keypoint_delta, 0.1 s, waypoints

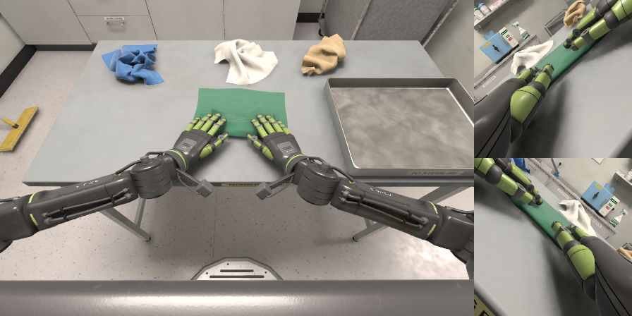R 80 540 346, -15 92 36, -30 -39 87, 30, tips 56 104 75, 27 144 97, 4 154 102, -18 145 97, -40 121 87. L -76 539 351, 20 92 34, -36 39 -85, 29, tips 55 -104 74, 27 -143 97, 5 -153 102, -18 -145 98, -40 -123 85. Base. Head 0 58. Camera 1325, 0 85 53, 100 0 0

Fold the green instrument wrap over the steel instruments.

R500501503499498503501502495t501500500i500498502m500499500r500499500l499502497 L500503503501498504498502496t500500500i500500500m500500500r500501501 B501500500 E499498
